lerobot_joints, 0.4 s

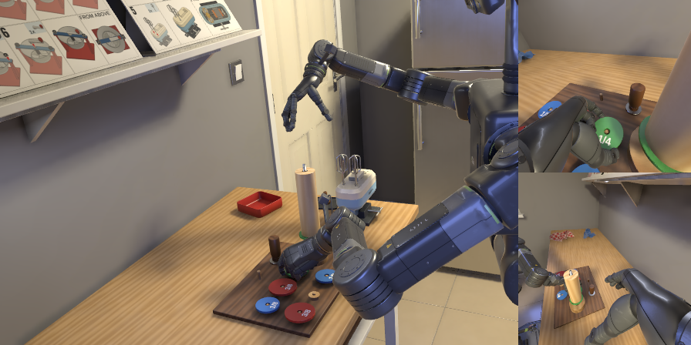R joints 83 62 -56 79 117 -86 -4, 478 -308 355, -29 41 -87, 81 58 0, 96, tips 15 -12 123, 21 106 124, 4 106 125, -13 107 122, -28 104 102. L joints 57 17 -88 95 11 -72 125, 498 -51 30, 22 -47 -85, -90 -43 0, 39, tips 15 -10 124, 15 -83 125, 6 -44 66, -10 -41 58, -21 -40 53. Torso joints 342. Base. Camera 196 1092 751, 29 -89 -35, -96 -26 -12
{"right_j1.pos": 82.7, "right_j2.pos": 61.7, "right_j3.pos": -56.0, "right_j4.pos": 78.9, "right_j5.pos": 116.8, "right_j6.pos": -85.6, "right_j7.pos": -4.4, "right_grip.pos": 100, "right_thumb_x.pos": 15.0, "right_thumb_y.pos": -12.1, "right_thumb_z.pos": 123.1, "right_index_x.pos": 21.1, "right_index_y.pos": 105.7, "right_index_z.pos": 124.2, "right_middle_x.pos": 4.0, "right_middle_y.pos": 106.4, "right_middle_z.pos": 125.3, "right_ring_x.pos": -12.5, "right_ring_y.pos": 106.7, "right_ring_z.pos": 121.6, "right_little_x.pos": -28.1, "right_little_y.pos": 104.4, "right_little_z.pos": 102.2, "left_j1.pos": 56.9, "left_j2.pos": 17.1, "left_j3.pos": -87.8, "left_j4.pos": 95.3, "left_j5.pos": 10.9, "left_j6.pos": -71.9, "left_j7.pos": 124.7, "left_grip.pos": 40, "left_thumb_x.pos": 15.1, "left_thumb_y.pos": -9.6, "left_thumb_z.pos": 124.2, "left_index_x.pos": 14.6, "left_index_y.pos": -82.6, "left_index_z.pos": 125.2, "left_middle_x.pos": 6.2, "left_middle_y.pos": -43.9, "left_middle_z.pos": 65.8, "left_ring_x.pos": -9.6, "left_ring_y.pos": -40.9, "left_ring_z.pos": 58.1, "left_little_x.pos": -21.3, "left_little_y.pos": -40.5, "left_little_z.pos": 53.0, "t1.pos": 341.7, "forward.pos": 0.0, "left.pos": 0.0, "turn_left.pos": 0.0}

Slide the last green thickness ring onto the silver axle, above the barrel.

{"right_j1.pos": 82.9, "right_j2.pos": 61.6, "right_j3.pos": -55.9, "right_j4.pos": 78.8, "right_j5.pos": 116.8, "right_j6.pos": -85.7, "right_j7.pos": -4.3, "right_grip.pos": 100, "right_thumb_x.pos": 14.9, "right_thumb_y.pos": -12.0, "right_thumb_z.pos": 123.1, "right_index_x.pos": 21.1, "right_index_y.pos": 105.6, "right_index_z.pos": 124.3, "right_middle_x.pos": 3.9, "right_middle_y.pos": 106.3, "right_middle_z.pos": 125.3, "right_ring_x.pos": -12.6, "right_ring_y.pos": 106.7, "right_ring_z.pos": 121.6, "right_little_x.pos": -28.1, "right_little_y.pos": 104.3, "right_little_z.pos": 102.2, "left_j1.pos": 63.8, "left_j2.pos": 19.1, "left_j3.pos": -85.1, "left_j4.pos": 102.4, "left_j5.pos": 19.3, "left_j6.pos": -76.7, "left_j7.pos": 120.7, "left_grip.pos": 25, "left_thumb_x.pos": 16.0, "left_thumb_y.pos": -26.1, "left_thumb_z.pos": 122.5, "left_index_x.pos": 16.0, "left_index_y.pos": -66.8, "left_index_z.pos": 123.4, "left_middle_x.pos": 6.2, "left_middle_y.pos": -44.9, "left_middle_z.pos": 63.3, "left_ring_x.pos": -10.1, "left_ring_y.pos": -41.8, "left_ring_z.pos": 56.3, "left_little_x.pos": -21.1, "left_little_y.pos": -41.0, "left_little_z.pos": 52.0, "t1.pos": 340.1, "forward.pos": -0.1, "left.pos": -0.1, "turn_left.pos": 0.0}
